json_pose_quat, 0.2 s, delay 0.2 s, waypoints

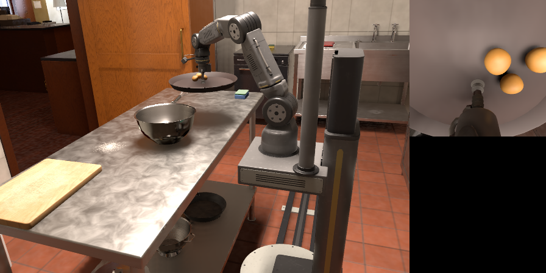R 473 -253 177, 0 0 -100, 24 -97 0, 0. Base. Camera -135 1289 580, 34 -86 -38, -94 -35 -5
{"arm": {"position": [0.473, -0.253, 0.177], "rotation": [0.002, 0.993, 0.122, 0.002], "gripper": 0.000}, "base": [0.000, 0.000, 0.000]}

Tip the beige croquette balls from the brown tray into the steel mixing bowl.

{"arm": {"position": [0.484, -0.222, 0.172], "rotation": [-0.002, 0.998, -0.060, 0.002]}, "base": [0.000, 0.000, -0.001]}
